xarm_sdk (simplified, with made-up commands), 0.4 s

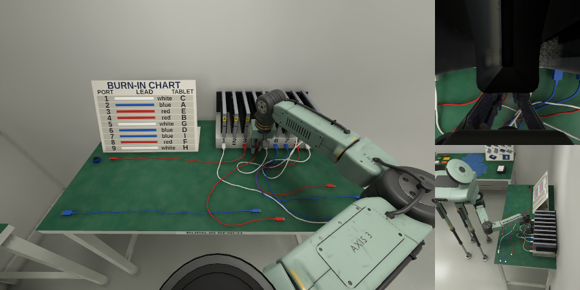R 765 -164 841, 21 0 -98, -1 -100 0, 15. Base. Head 0 43. Camera 238 0 1353, 73 0 -69, 0 -100 0
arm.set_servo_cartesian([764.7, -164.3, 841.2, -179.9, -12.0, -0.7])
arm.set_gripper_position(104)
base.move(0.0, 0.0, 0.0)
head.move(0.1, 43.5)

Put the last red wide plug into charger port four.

arm.set_servo_cartesian([779.7, -164.3, 842.6, -179.9, -12.6, -0.2])
arm.set_gripper_position(0)
